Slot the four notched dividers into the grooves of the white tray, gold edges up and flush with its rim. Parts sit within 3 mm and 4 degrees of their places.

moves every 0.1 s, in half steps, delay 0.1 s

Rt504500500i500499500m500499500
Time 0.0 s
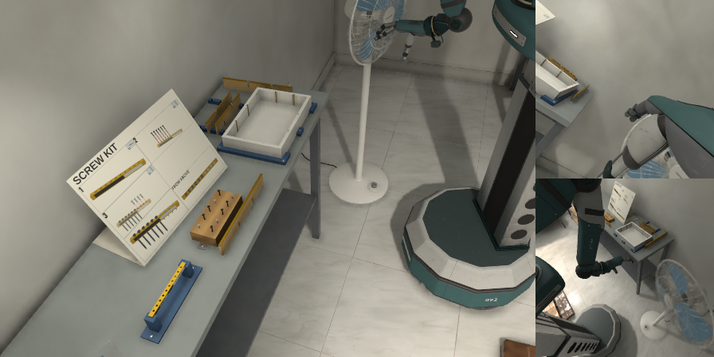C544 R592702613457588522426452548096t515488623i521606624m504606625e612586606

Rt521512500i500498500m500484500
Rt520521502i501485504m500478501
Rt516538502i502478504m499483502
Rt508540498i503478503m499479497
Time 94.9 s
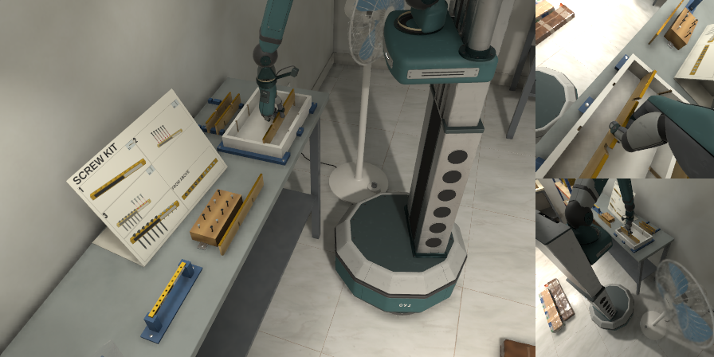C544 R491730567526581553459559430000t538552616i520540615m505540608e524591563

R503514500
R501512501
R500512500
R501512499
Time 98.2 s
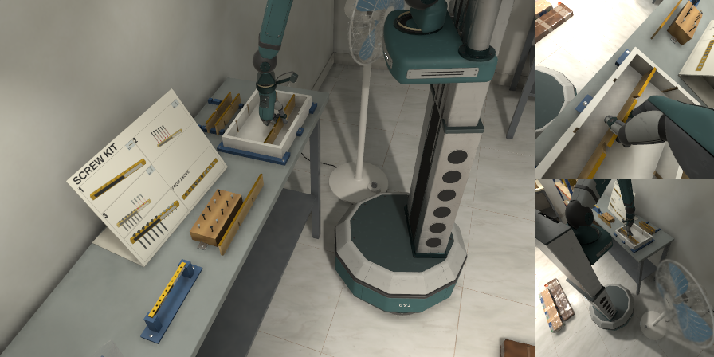C544 R491735567527581552459559430000t551553614i520539612m505543614e522595563

Ri500500503
Ri500501502
R506498500
R501484501i500501499
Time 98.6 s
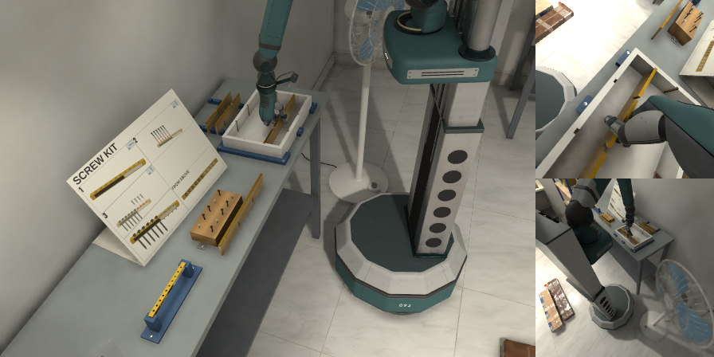C544 R491735567526581552459559430000t551553614i520540616m505543614e522595563

R497468503500500500500i500502498
R494444503i499503498
R486432506i500501498
R449450520500502503500i500499500
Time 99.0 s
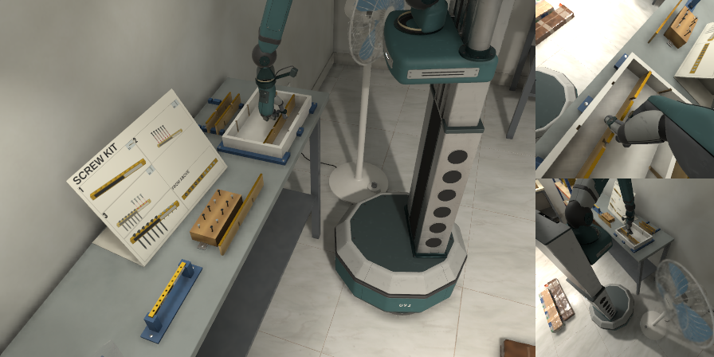C544 R490728568526581552459559430000t551553614i520542614m505543614e524590563

R413476538500502506500i500499501
R393494546500502506500i500499502
R392498548500504506500
R393498546501504507500
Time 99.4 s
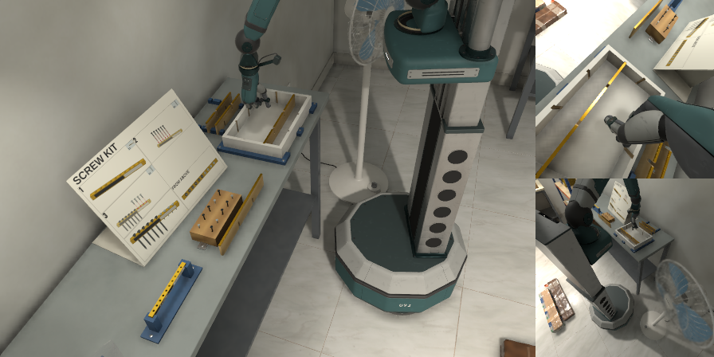C544 R474721574525582552456557431000t551553614i520542615m505543614e524591568

R394500548500502508500
R393500546502502510500
R397502545500502508500
R414508539501502507500
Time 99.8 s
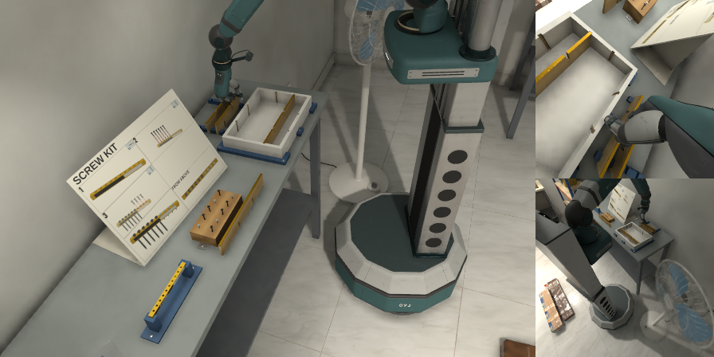C544 R451721585522582552452556432000t551553614i520541616m505543614e518605573

R438518529500502506500
R466522514
R487522504
R497514500
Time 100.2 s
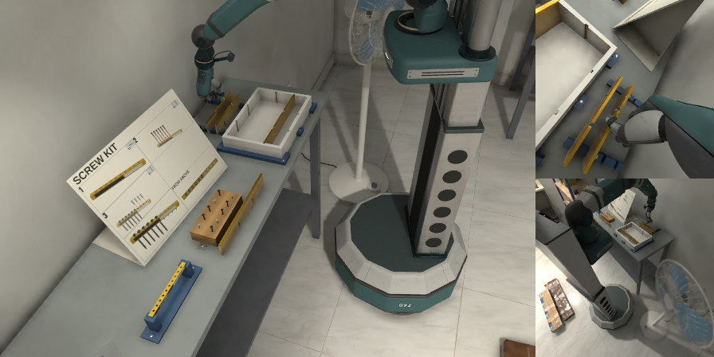C544 R437724591521583552449555434000t551553614i520541616m505543614e515621576

hold
hold
hold
hold
R500508500
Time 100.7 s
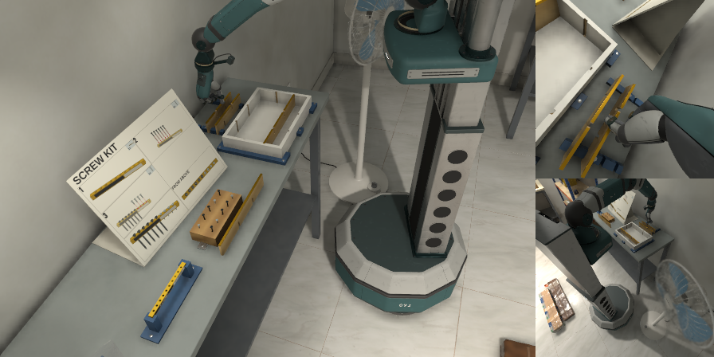C544 R437726591520583552449554433000t551553614i520541616m505543614e514623576

R501518501500500503500
R503530500
R501534499
R500530500
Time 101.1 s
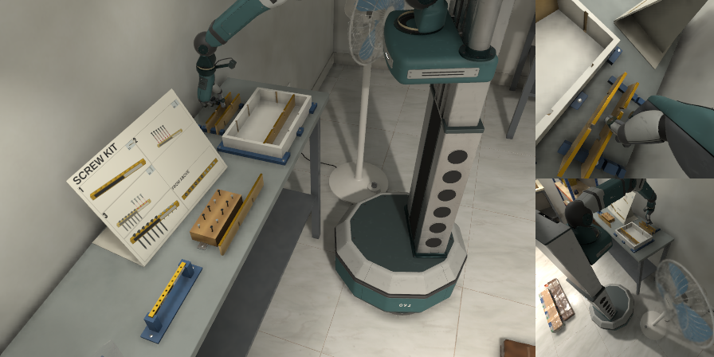C544 R437731591519583552448554434000t551553614i520541616m505543614e514625576

R500524500
R500516500
R500508500
R500504500
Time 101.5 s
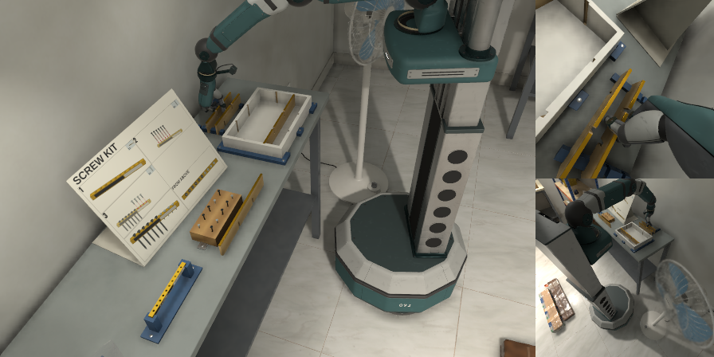C544 R437735591519583552448554434000t551553614i520541616m505543614e514630576

hold
hold
hold
Rt487508498
hold
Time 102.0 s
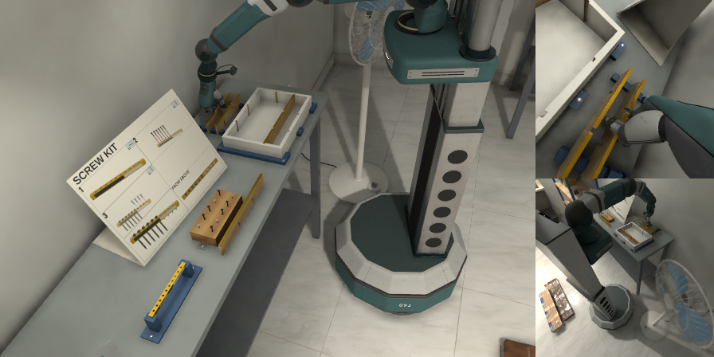C544 R437736591519583552448554434000t551553614i520541616m505543614e514630576

hold
Rt489506499
Rt489507500
Rt489508499
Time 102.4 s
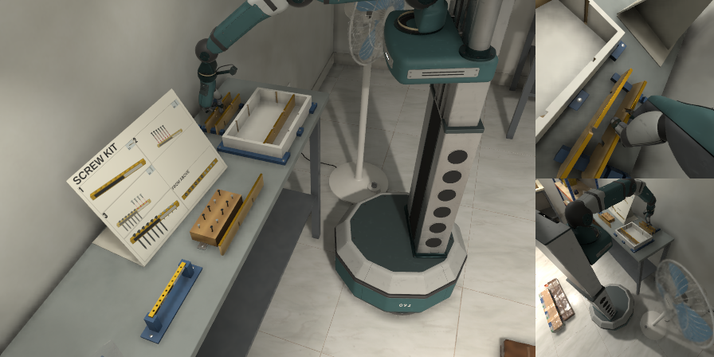C544 R437736591519583552448554433000t541558614i520542616m505543614e514630576

Ri500498499
Rt491506499i500496498
hold
hold
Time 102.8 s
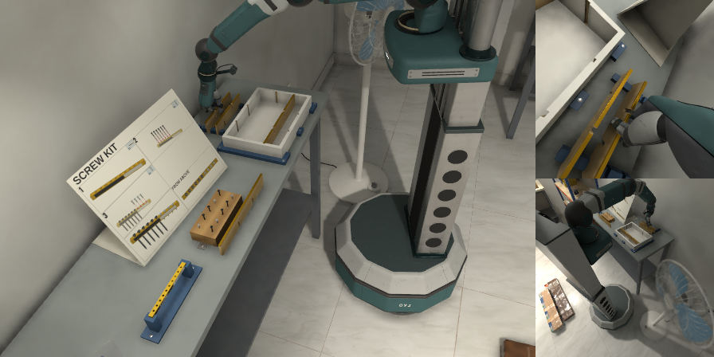C544 R437735591519583553448554433000t540559615i519543617m505543614e514630576

R499488501
R499470501
R499444501
R506426500500506500500
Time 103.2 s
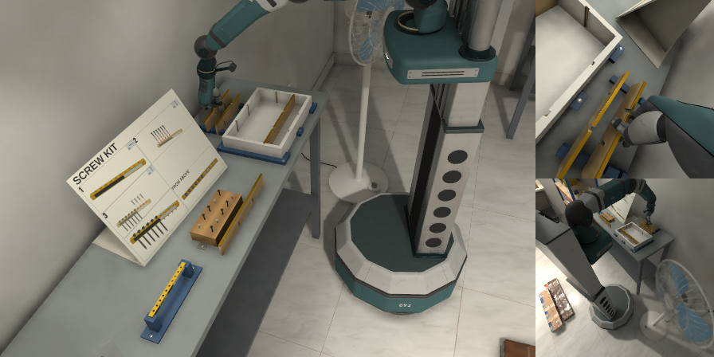C544 R437731591519583553449554433000t540560615i519544617m505543614e514627576

R537432497496526499500
R572452492493548496500
R595474486490564496500
R604492485489574494500
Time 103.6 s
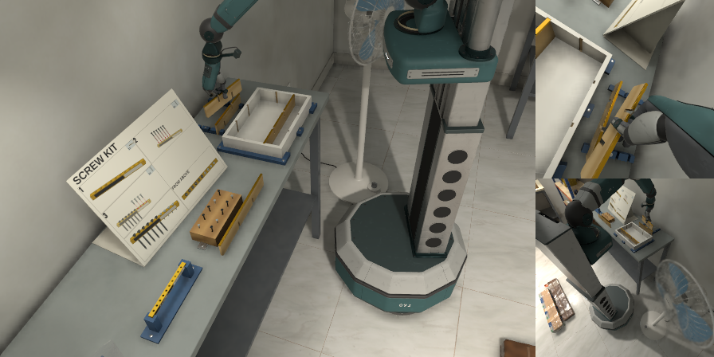C544 R448718589531585543434552446000t539560615i519544617m505543614e517608576

R604500485490576493500
R599502485490576493500
R592500486491574494500
R586500486493576493500
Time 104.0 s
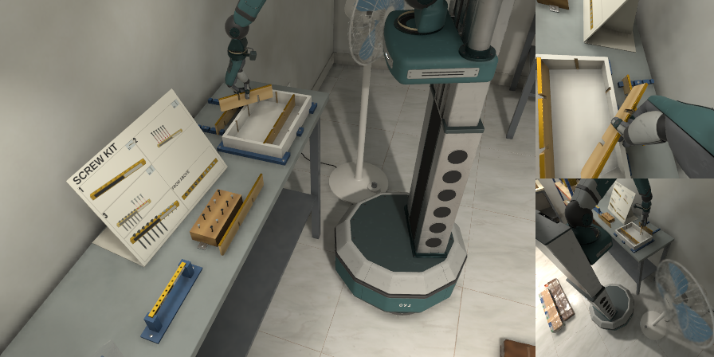C544 R470718584551585513416552486000t539560615i519544617m505543614e524593577

R579500488493576493500
R572502489494572494500
R559502491494562494500
R545502494497550494500
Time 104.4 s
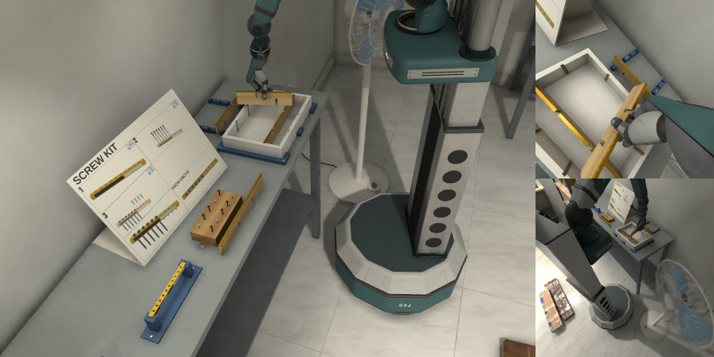C544 R487719581552583480422556529000t539560615i519544617m505543614e529584578

R527508495499532496500
R514512497499516499500
hold
hold
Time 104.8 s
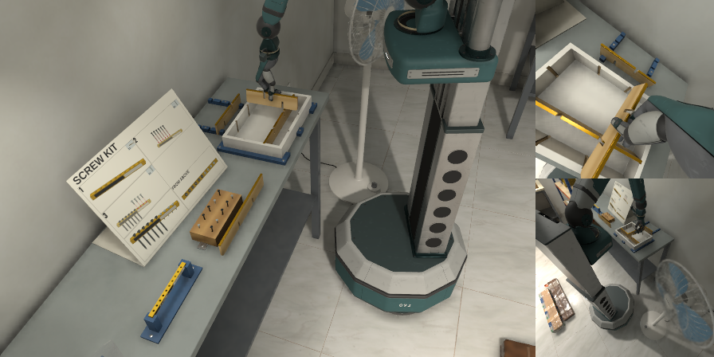C544 R492720579548582468431557544000t539560615i519544617m505543614e530583579

R500500500
hold
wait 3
R500504497500496503500
R500508497501492504500
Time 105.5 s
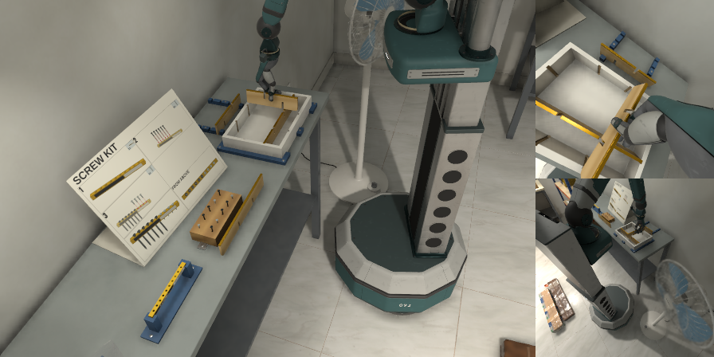C544 R492720579548582468431558543000t539560615i519544617m505543614e530583579

R500510497501492504500
R500508497
R501508499500498503500
R500510500
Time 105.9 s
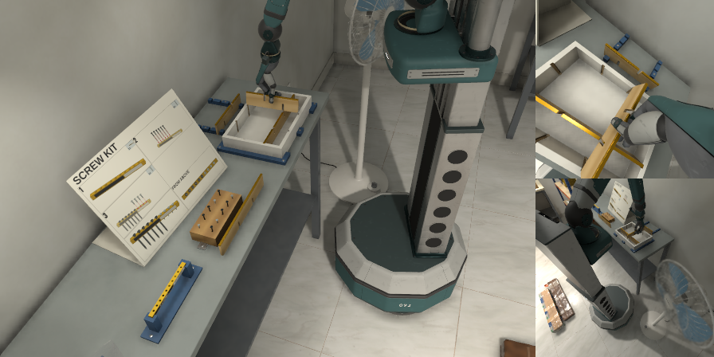C544 R492722579547583471427556540000t539560615i519544617m505543614e529584578

R500510500
R500506500
R501504501500500500500
hold
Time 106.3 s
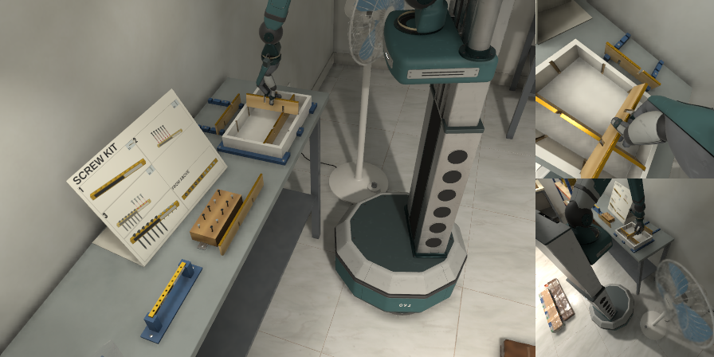C544 R492724579547584471427555540000t539560615i519544617m505543614e528585578

R500500503
R500500503
R501500501
R501502499
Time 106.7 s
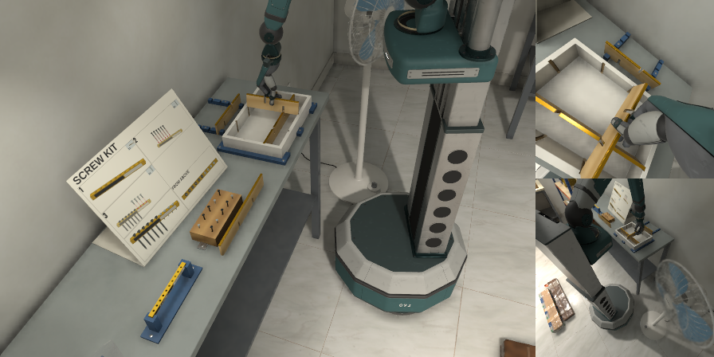C544 R493724579547584471427555540000t539560615i519544617m505543614e528585579

R501502499
R500504500
R497502500
R496502501
